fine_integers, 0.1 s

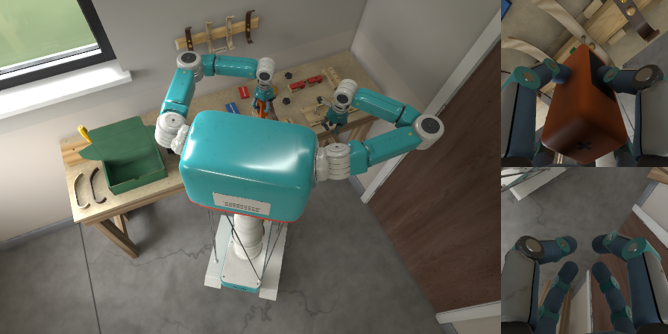R 307 -282 247, 0 0 -100, 29 -96 0, 24, tips 0 -18 123, 19 0 123, 0 19 123, -18 0 124. L 397 19 200, -1 0 -100, 58 -82 0, 35, tips 0 23 122, 24 0 122, 0 -25 122, -24 0 122. Base. Camera -547 -102 1363, 48 9 -88, 20 -98 1
30704,-28223,24667,31052,4623,3,2428,0,-1849,12312,1852,0,12338,0,1920,12348,-1811,0,12367,39697,1860,20030,-29932,-9520,127,3451,0,2337,12213,2410,0,12233,0,-2454,12228,-2396,0,12220,0,0,0

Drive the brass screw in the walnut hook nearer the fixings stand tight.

30764,-28220,24646,31051,4624,0,2392,0,-1807,12311,1862,0,12334,0,1932,12387,-1821,0,12364,39643,1879,19897,-29845,-9780,139,1977,0,-1211,9662,-2136,0,8203,0,2187,8108,2202,0,8126,2,1,1
